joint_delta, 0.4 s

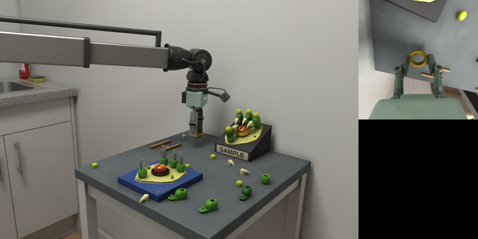R joints 31 85 209 204 0 -85 37, 795 -448 50, 0 0 -100, -93 -38 0, 44. Torso joints 709. Base. Camera 0 -1083 366, 72 64 -27, 67 -74 1

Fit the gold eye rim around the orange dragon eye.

R575524462463502478342490 B500500500
